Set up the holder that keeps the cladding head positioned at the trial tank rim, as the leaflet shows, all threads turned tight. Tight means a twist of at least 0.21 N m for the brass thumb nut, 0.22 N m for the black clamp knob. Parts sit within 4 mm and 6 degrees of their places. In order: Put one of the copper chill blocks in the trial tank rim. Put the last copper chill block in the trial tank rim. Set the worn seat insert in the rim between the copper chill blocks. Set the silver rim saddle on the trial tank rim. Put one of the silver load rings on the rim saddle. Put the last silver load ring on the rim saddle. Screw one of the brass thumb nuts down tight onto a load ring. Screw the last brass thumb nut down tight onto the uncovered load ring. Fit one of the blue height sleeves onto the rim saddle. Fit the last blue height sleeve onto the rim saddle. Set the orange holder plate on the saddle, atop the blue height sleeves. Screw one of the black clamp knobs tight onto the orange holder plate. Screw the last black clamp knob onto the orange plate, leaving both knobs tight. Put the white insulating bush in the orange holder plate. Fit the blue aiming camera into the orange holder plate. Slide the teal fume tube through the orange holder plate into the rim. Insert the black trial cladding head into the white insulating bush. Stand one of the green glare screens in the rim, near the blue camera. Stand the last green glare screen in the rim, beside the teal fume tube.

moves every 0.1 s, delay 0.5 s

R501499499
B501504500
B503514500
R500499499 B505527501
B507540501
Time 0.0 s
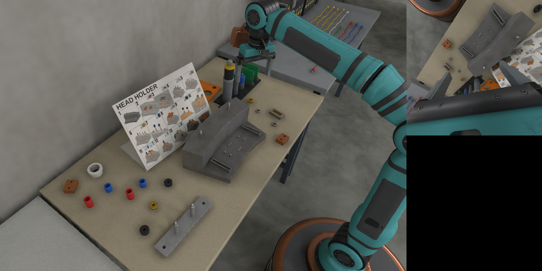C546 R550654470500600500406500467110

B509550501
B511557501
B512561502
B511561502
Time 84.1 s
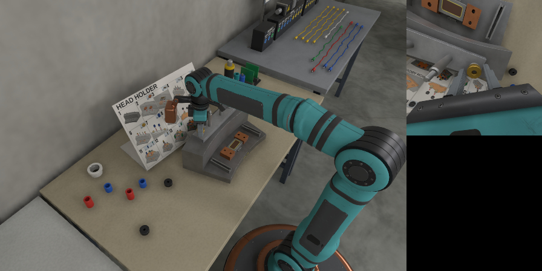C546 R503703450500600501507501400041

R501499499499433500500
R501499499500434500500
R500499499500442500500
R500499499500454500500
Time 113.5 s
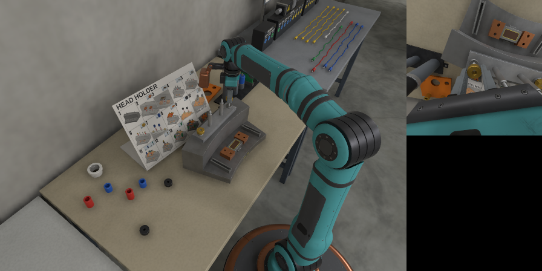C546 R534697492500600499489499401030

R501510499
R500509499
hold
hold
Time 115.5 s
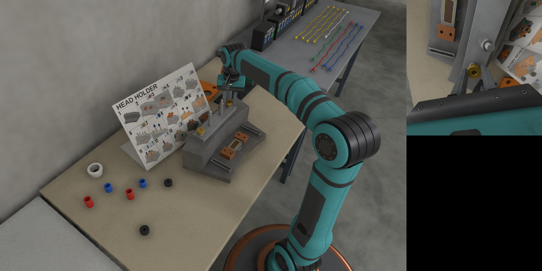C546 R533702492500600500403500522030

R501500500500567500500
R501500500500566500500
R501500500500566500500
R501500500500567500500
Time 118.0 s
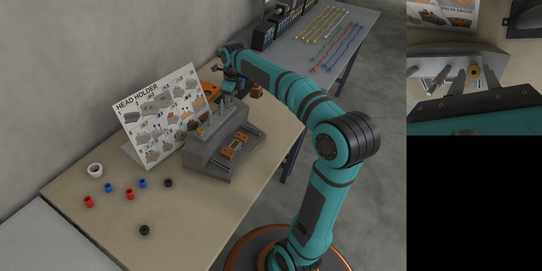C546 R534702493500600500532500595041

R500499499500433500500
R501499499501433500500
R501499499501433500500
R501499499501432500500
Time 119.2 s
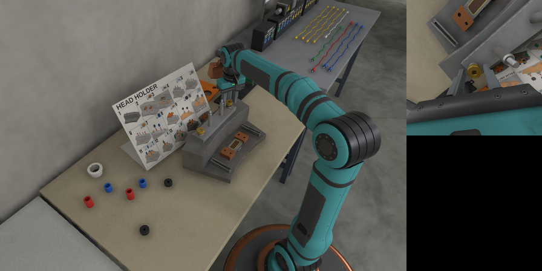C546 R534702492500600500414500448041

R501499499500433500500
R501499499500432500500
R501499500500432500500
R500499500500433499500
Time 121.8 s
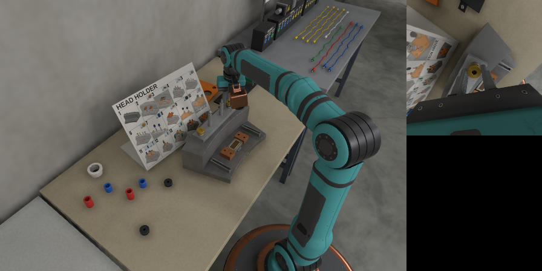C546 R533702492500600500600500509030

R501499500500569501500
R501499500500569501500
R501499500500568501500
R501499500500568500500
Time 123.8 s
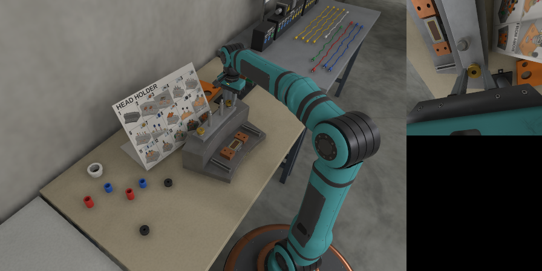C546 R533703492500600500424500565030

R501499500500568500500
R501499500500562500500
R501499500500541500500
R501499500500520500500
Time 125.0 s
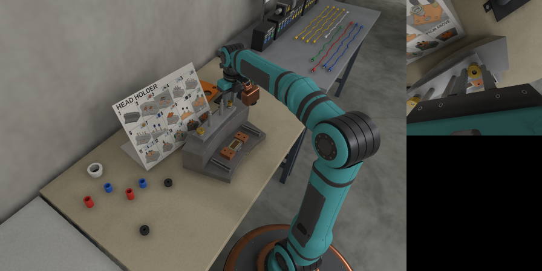C546 R533703492500600500581500559030

R500499499500443500500
R500498499500435500500
R500498499500433500500
R501499499501433500500
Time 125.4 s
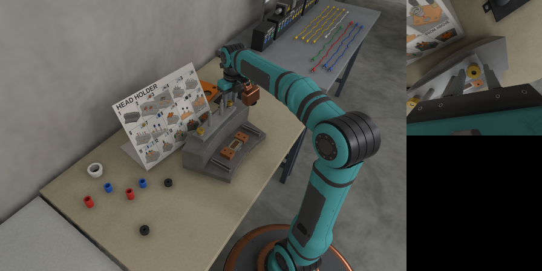C546 R534703493500600500581500559041

R501499499501433500500
R501499499501432500500
R500499499501432500500
R500499499500432500500
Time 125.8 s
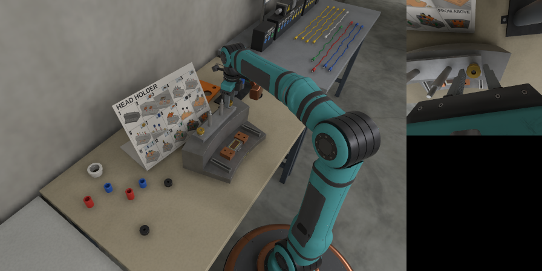C546 R534703493500600500538500593041

R500499499500433500500
R500498499500433500500
R501499499501433500500
R501499499501433500500
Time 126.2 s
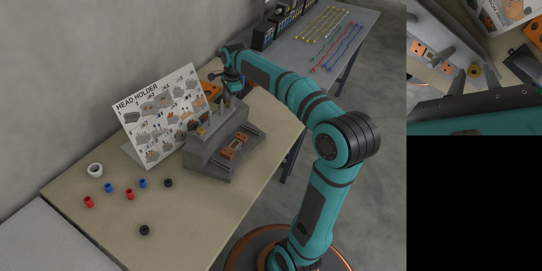C546 R534703493500600500459500591041

R501499499500432500500
R500499499500432500500
R500499499500432500500
R501499499500433501500
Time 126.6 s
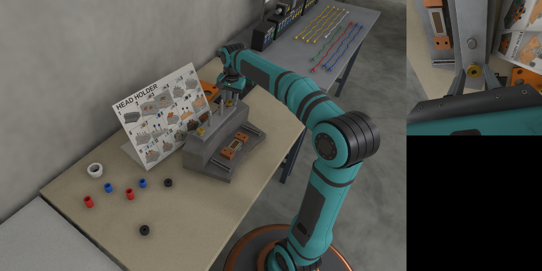C546 R534703493500600500405500533041

R501498499500433501500
R501498500500433500500
R500499500500433500500
R500499500500433500500
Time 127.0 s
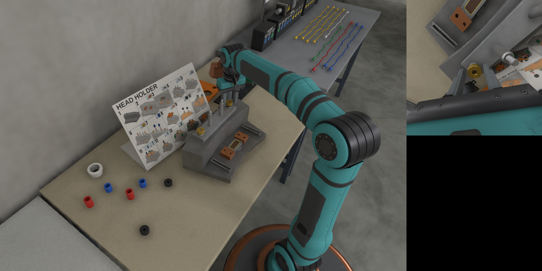C546 R534703493500600500411500453041

R500499499500432500500
R501499499500432500500
R501499499500432500500
R501499499500433500500
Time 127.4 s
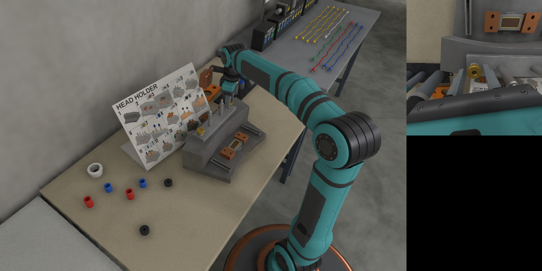C546 R534703492500600500473500404041

R500499499500433499500
R500498499500438499500
R500499499500447499500
R501499500500462500500
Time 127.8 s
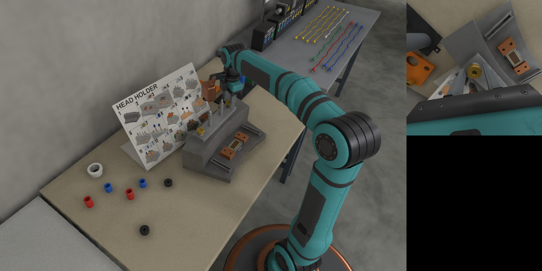C546 R534703492500600500551501414041

R501499499500479500500
hold
hold
hold
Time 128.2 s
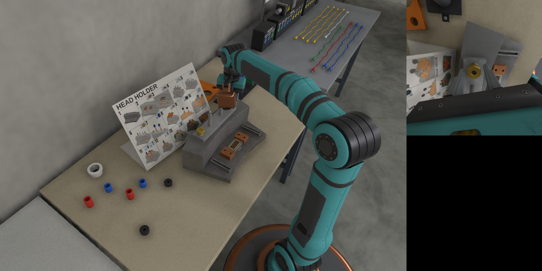C546 R534703492500600500597500477041

hold
hold
R500499500500500500460
hold
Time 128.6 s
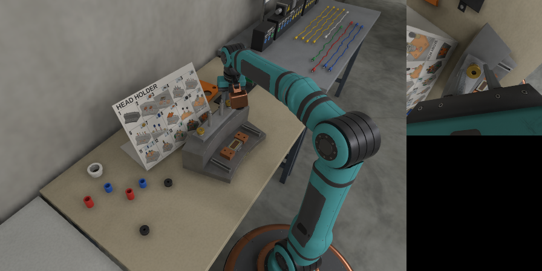C546 R534703493500600500599500511041

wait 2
R501499499500504500500
R501499499500523500500
R501499499500545500500
R501499499500561500500
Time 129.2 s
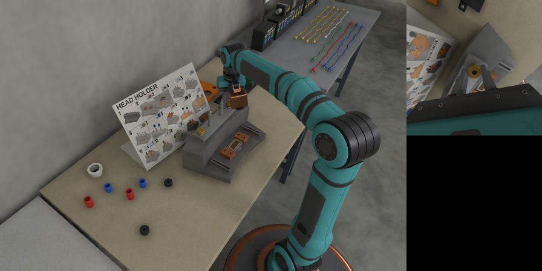C546 R533703492500600500599500511031

R501499499500566500500
R501499499500568500500
R501499499500568500500
R501499499500568500500
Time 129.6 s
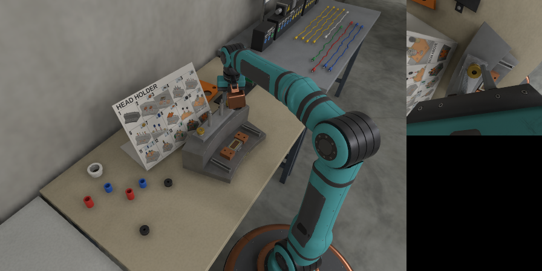C546 R533703492500600500600500496030

R501499499500568500500
R501499500500569501500
R501499500500569501500
R501499500500568500500
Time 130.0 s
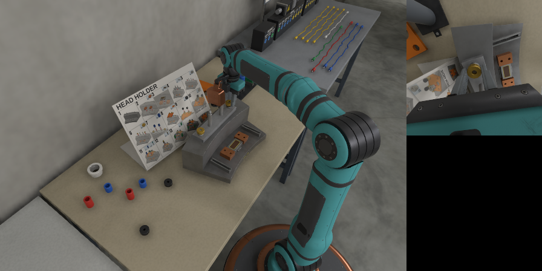C546 R534703492500600500568500426030

R501499500500568500500
R501499500500568500500
R501499500500569500500
R501499500500569500500
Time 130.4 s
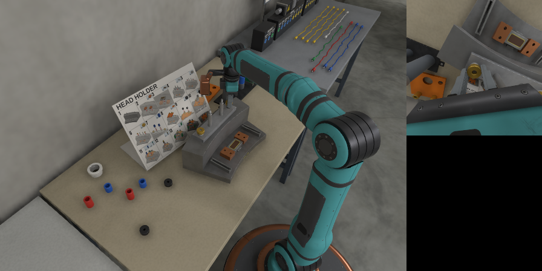C546 R534703492500600500492500400030

R501499500500568500500
R501499500500568500500
R501499500500568500500
R501499500500569500500
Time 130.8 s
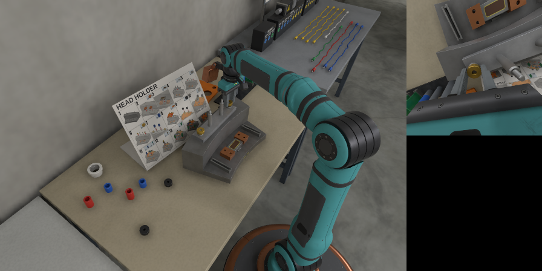C546 R534703492500600500422500438030

R501499500500568500500
R501499500500568500500
R501499500500568500500
R501499500500569500500
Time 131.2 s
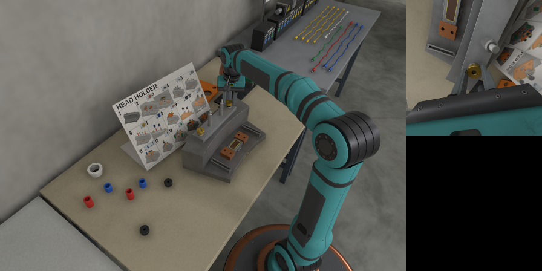C546 R533703492500600500401500515030

R501499500500569500500
R501499500500569500500
R501499500500568500500
R501499500500568500500
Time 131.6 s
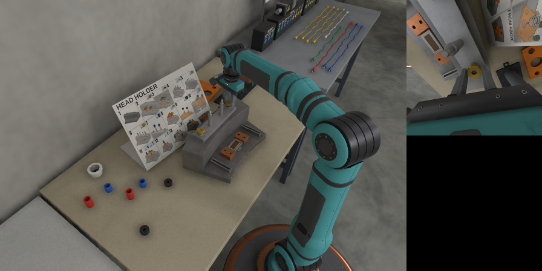C546 R533703492500600500444500583030

R501499500500564500500
R501499500500546500500
hold
hold
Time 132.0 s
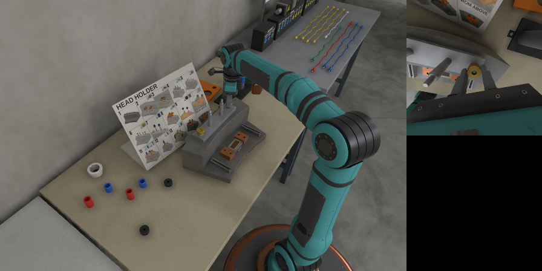C546 R533703492500600500523500597030

hold
hold
R501499499501500500511
hold
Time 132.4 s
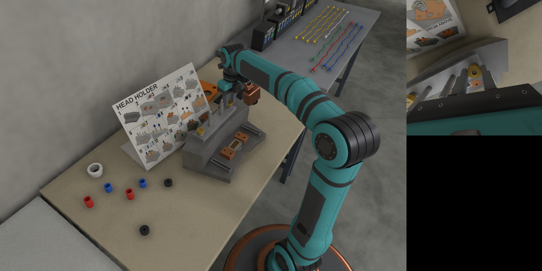C546 R533703492500600500579500561030

hold
hold
R501499500500496500500
R501499500500477500500
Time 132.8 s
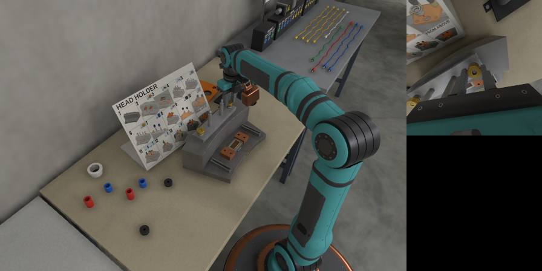C546 R533703492500600500581500559032

R501499499500456500500
R500498499500440500500
R500498499500434500500
R500498499500433500500
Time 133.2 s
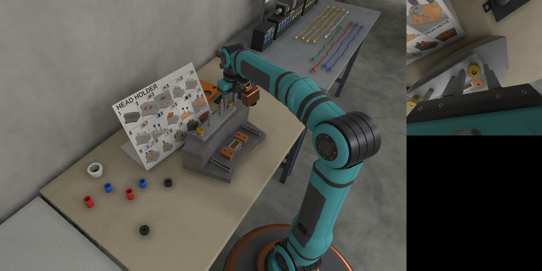C546 R534703492500600501581500559041

R500499499500432500500
R501499499501432500500
R501499499501432500500
R501499499501433500500
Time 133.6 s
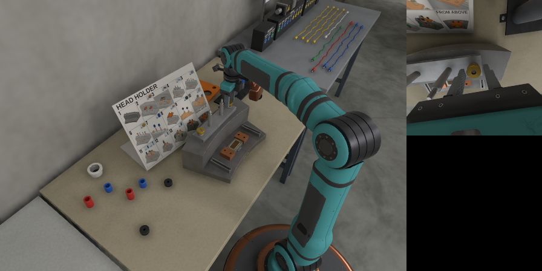C546 R534703493500600500541500591041

R500499499501433500500
R500499499500433500500
R500499499500433500500
R501499499500432500500
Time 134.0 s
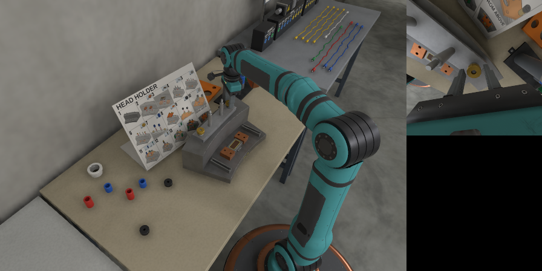C546 R534703493500600500462500593041

R501499499501432500500
R501499499501432500500
R500498499500433500500
R500498500500433500500
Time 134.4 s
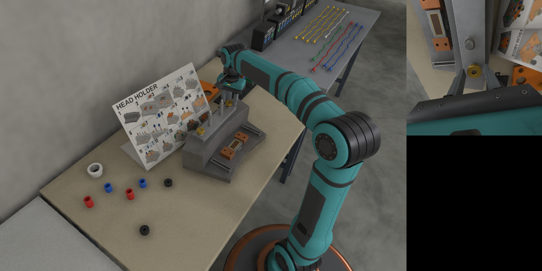C546 R534703492500600500407500536041

R501499500500433500500
R501499499500433500500
R501499499500433500500
R500499499500432500500
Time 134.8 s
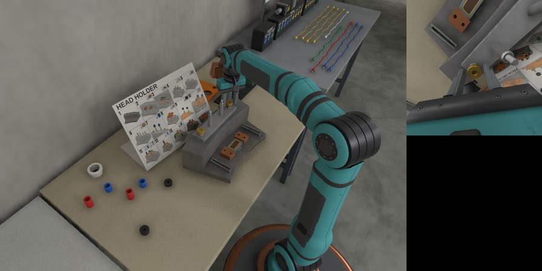C546 R534703492500600501410500457041

R500499500500432500500
R500499499500432500500
R501499499500433500500
R501499499500433500500
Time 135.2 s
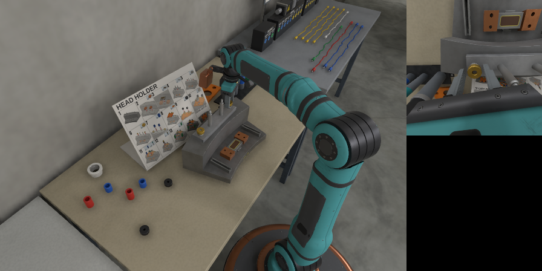C546 R534703492500600501469501405041

R501498499500433499500
R500498500500433499500
R500499499500440499500
R500499499500451500500
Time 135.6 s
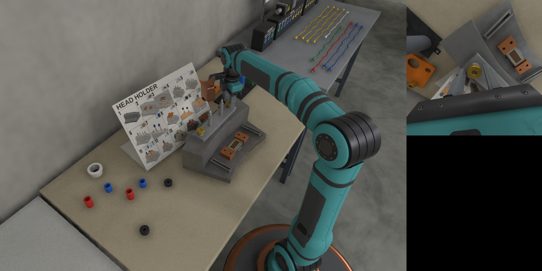C546 R534703493500600501548501412041

R501499499500468500500
R501499499500484500500
hold
R500499499
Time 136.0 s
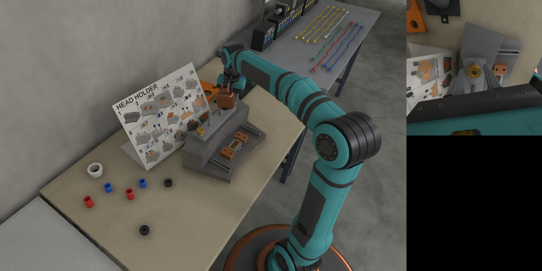C546 R534703493500600501596501474041

hold
R500498500500500500500
hold
hold
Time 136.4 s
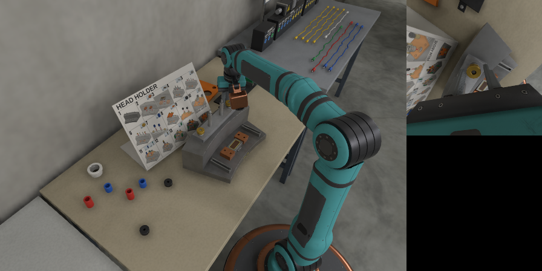C546 R534703492499600500599501510041

R501499499
R501499499500500500460
hold
R500499499
hold
R501499499500504500500
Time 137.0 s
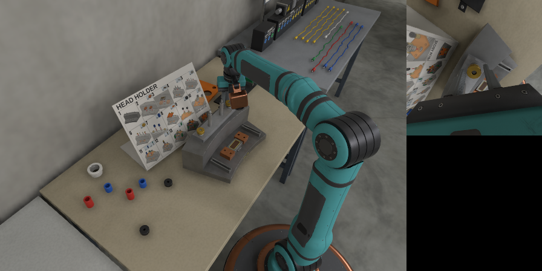C546 R534703493499600500599501510041

R501499499500523500500
R501499499500545500500
R501499499500561500500
R501499499500567500500
R501499499500568500500
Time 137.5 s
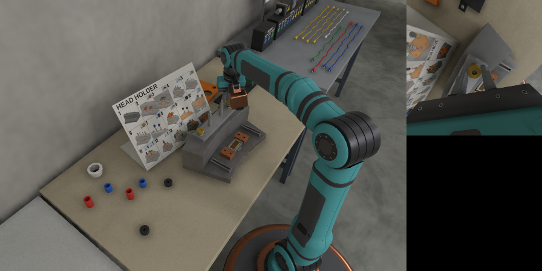C546 R533703493499600500599501511030

R501499499500568500500
R501499499500568500500
R501499499500568501500
R501499499500568501500
